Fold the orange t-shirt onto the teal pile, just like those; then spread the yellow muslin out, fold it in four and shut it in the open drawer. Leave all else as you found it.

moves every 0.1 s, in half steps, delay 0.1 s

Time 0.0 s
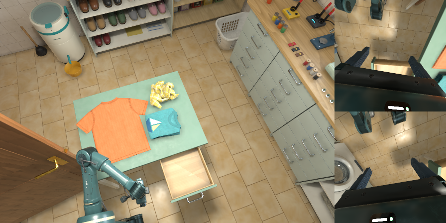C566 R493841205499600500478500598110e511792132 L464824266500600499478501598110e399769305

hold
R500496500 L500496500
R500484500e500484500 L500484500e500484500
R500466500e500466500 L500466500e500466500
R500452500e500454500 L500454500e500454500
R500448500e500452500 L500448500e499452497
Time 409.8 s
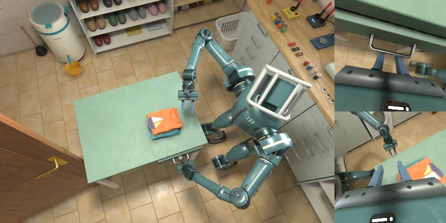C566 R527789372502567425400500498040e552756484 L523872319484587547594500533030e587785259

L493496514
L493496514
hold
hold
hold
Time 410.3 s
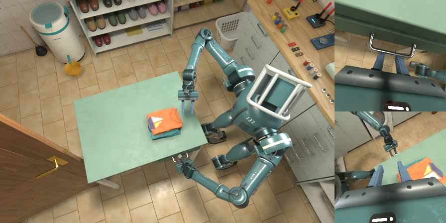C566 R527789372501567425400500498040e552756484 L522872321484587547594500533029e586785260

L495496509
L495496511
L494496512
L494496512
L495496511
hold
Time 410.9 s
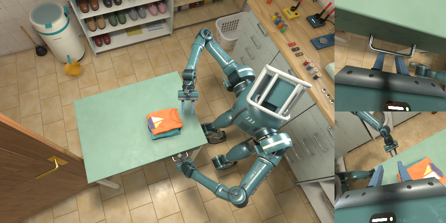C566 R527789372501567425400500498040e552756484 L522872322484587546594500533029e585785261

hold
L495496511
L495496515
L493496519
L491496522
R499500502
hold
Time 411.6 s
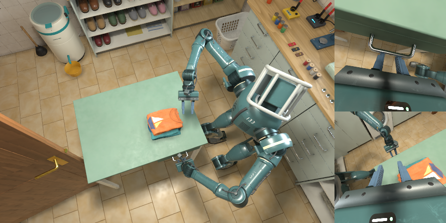C566 R528789372501567426400500498040e552756484 L522872322484587546594500534029e584785261

hold
R501498507500502500503 L496496507504502502503
R502496514500502500508 L502496492
R504494518500502500500 L507494472
R505494516500504500505 L515494456
R505492516 L520496452
R504492522500504500506 L520494452502500501513
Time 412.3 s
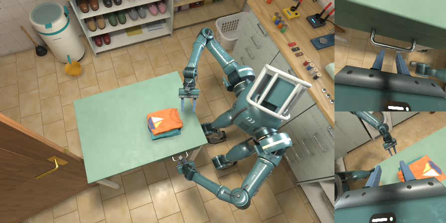C566 R528788376499567426400500501053e555758487 L524871316484587547595500533032e590785256

R505492525500504500500 L520488452505498503500
R506490523500504500506 L523480451512496504516
R507490526500504500500 L525470450515496505500
R507490526500506500507 L527460451517496506516
R506490528500506500500 L527448455519496507500
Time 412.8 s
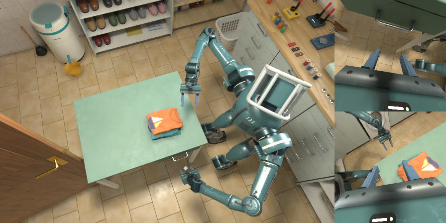C566 R530785382497567425400500504069e561761492 L530865303479581554594500535061e606785248

R506488528500506500506 L528442458519494507516e572486474
R506488528 L526440462519494507500e562486480
R506490528501504498507 L524440465519494507509
R506490528501506498500 L525444468521494508500
R509488527500506500507 L524442470521494511506
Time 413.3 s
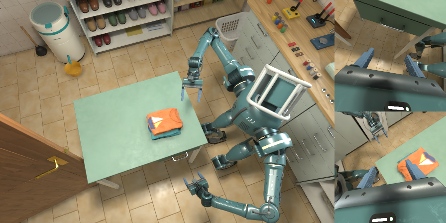C566 R532782390493567426400500509085e567766497 L537850292470569566591500541088e624783242

R509490527500506500500 L522442473523494512500
R504492527500504500505 L522442475521494511505
R505490525500504500500 L522444478521494511500
R506490523500504500506 L521444481520494510505
R506492523500504500500 L518444482520494510500
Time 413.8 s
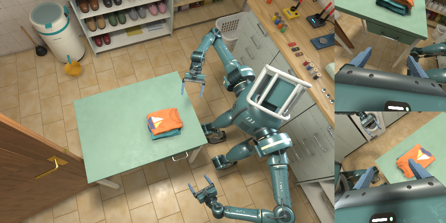C566 R533779397489567426401500514101e572771500 L543834285460551576589501546103e638781241

R504492522500504500504 L516446486518494509503
R505492521500504500500 L516450490516496508500
R506492519500504500503 L515452492516496508503
R504494515 L513458493514496507500
R503496513503502499500 L510466494511496505500
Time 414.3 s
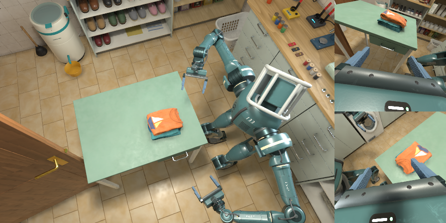C566 R535777402487566426402500518110e576775501 L548820282452535581586500551110e647780242

R501496507 L506480496
R501498503500502500500 L503494499502500501500
hold
hold
hold
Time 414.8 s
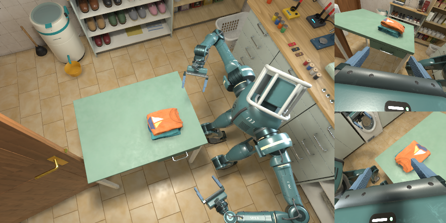C566 R535776404486567427402500519110e576775501 L549816281451531581585500552110e649779242

hold
hold
hold
hold
hold
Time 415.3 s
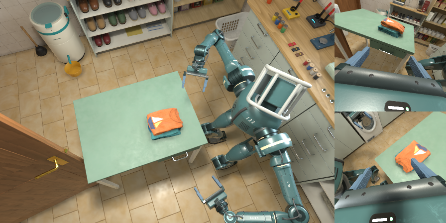C566 R535776404486567427402500519110e576775501 L549817281451531581585500552110e649779242

hold
hold
hold
hold
hold
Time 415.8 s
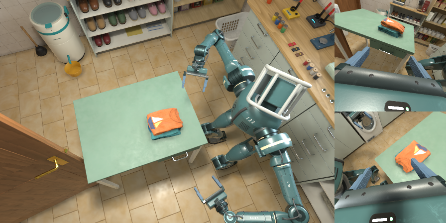C566 R535776404486567427402500519110e576775501 L549817281451531581585500552110e649779242

done
